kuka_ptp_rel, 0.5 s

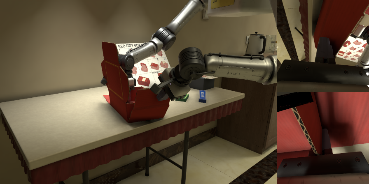R joints 40 0 -60 51 37 -80 28, 523 -6 26, -6 -1 -100, 26 -97 -1, 3. L joints -4 31 -3 102 66 -71 30, 424 289 120, 30 -60 -74, 33 -66 67, 0. Torso joints 474. Base. Camera 621 1006 338, -15 -95 -27, -99 15 1

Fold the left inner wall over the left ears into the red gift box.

R: PTP_REL {A1 0.02, A2 -0.09, A3 -0.03, A4 -0.10, A5 0.04, A6 -0.02, A7 -0.12}
R: GRIP(0.0)
L: PTP_REL {A1 10.58, A2 -3.64, A3 -9.73, A4 -3.41, A5 -2.04, A6 -5.27, A7 -0.43}
